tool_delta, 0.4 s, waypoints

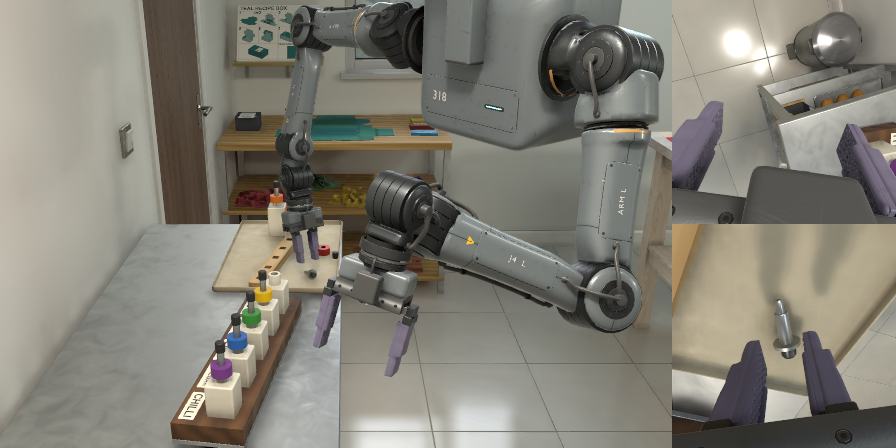R -80 730 1646, 12 97 -20, 87 0 50, 31. L 23 498 809, -27 94 -20, -89 -17 42, 94. Camera 1640, 0 36 93, 100 1 0

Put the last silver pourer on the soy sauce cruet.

R501500514 L500500500
